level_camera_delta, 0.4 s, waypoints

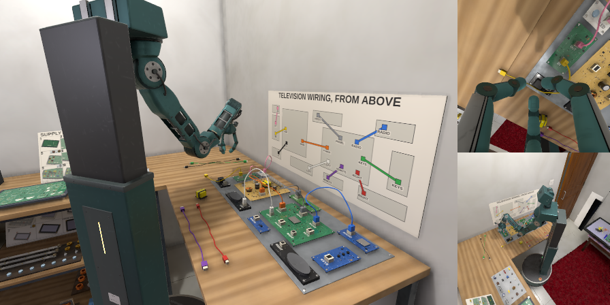R -30 336 1192, -6 100 5, 44 7 -89, 29, tips 0 -23 153, 20 11 152, -20 11 153. Base. Camera 1294, -1 28 96, 100 5 0

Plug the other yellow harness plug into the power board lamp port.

R450510480557497527501t500500500i500500500m499501500 B500500500
